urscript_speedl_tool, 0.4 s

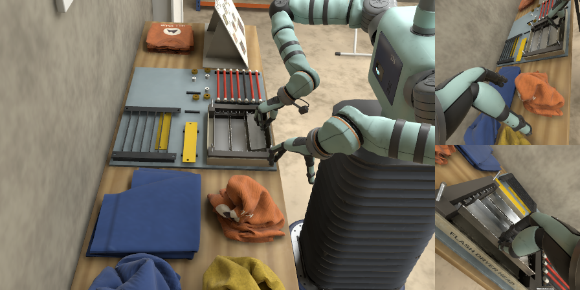R 192 865 1100, -6 100 1, -100 -6 1, 0, tips 12 35 103, 20 42 106, 5 43 105. L 201 666 691, 0 100 0, 77 0 -64, 81, tips 13 10 103, 18 -89 104, 3 -90 105. Base. Camera 927, 3 66 75, 100 -5 0

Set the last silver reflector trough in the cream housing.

speedl(in_tool([0.000, 0.000, 0.047, -0.03, 0.00, 0.00]), a=5) # right
rq_move(255) # right
set_thumb([0.000, 0.000, 0.000]) # right
set_index([0.000, 0.000, 0.000]) # right
set_middle([0.000, 0.000, 0.000]) # right
speedl(in_tool([0.000, 0.000, 0.000, 0.00, 0.00, 0.00]), a=5) # left
rq_move(0) # left
set_thumb([0.000, 0.000, 0.000]) # left
set_index([0.000, 0.000, 0.000]) # left
set_middle([0.000, 0.000, 0.000]) # left
set_base([0.000, 0.000, 0.000])
